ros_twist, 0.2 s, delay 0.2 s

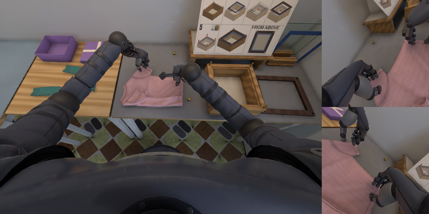R 520 -84 832, 0 0 -100, 99 11 0, 22, tips 15 29 124, 21 65 126, 4 66 125, -13 66 122, -28 68 109. L 601 100 843, -15 3 -99, -81 57 14, 22, tips 15 -29 124, 21 -66 125, 4 -67 125, -12 -67 121, -28 -69 109. Base. Head 0 66. Camera 110 0 1409, 41 0 -91, 0 -100 0

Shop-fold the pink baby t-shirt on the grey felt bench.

right_twist: {linear: {x: 0.066, y: -0.002, z: -0.009}, angular: {x: 0.00, y: 0.01, z: -0.20}}
right_gripper: {position: 0.022}
right_thumb: {thumb_x: 0.000, thumb_y: 0.000, thumb_z: 0.000}
right_index: {index_x: 0.000, index_y: 0.000, index_z: 0.000}
right_middle: {middle_x: 0.000, middle_y: 0.000, middle_z: 0.000}
right_ring: {ring_x: 0.000, ring_y: 0.000, ring_z: 0.000}
right_little: {little_x: 0.000, little_y: 0.000, little_z: 0.000}
left_twist: {linear: {x: 0.062, y: -0.001, z: -0.019}, angular: {x: -0.03, y: -0.22, z: -0.07}}
left_gripper: {position: 0.025}
left_thumb: {thumb_x: 0.000, thumb_y: 0.000, thumb_z: 0.000}
left_index: {index_x: 0.000, index_y: 0.000, index_z: 0.000}
left_middle: {middle_x: 0.000, middle_y: 0.000, middle_z: 0.000}
left_ring: {ring_x: 0.000, ring_y: 0.000, ring_z: 0.000}
left_little: {little_x: 0.000, little_y: 0.000, little_z: 0.000}
cmd_vel: {linear: {x: 0.000, y: 0.000}, angular: {z: 0.00}}
head: {pan: 0.00, tilt: 0.00}
